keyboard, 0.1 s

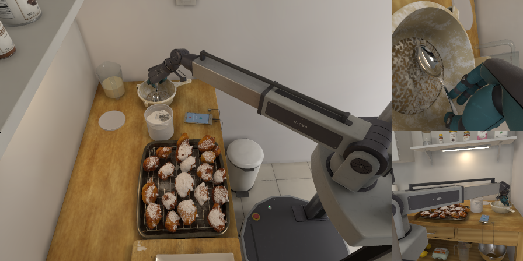R -190 834 1022, -15 84 52, -90 10 -42, 20, tips 15 30 122, 24 65 123, 6 65 123, -8 31 78, -18 32 70. Camera 897, 0 76 65, 100 -1 0

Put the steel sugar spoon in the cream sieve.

> d1 r11 s4 x1
